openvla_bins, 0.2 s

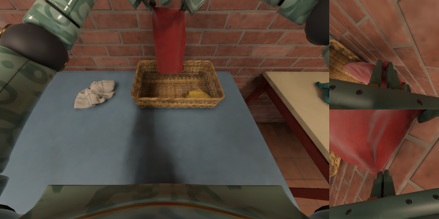R 79 -410 437, 0 -36 93, -62 -73 -28, 2. L -54 -416 433, 29 -22 93, 72 -59 -36, 11. Base. Head 0 56. Camera 498, 0 -56 -83

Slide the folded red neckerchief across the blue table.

128 128 130 128 128 128 3 128 128 130 128 128 128 14 128 128 128 128 128
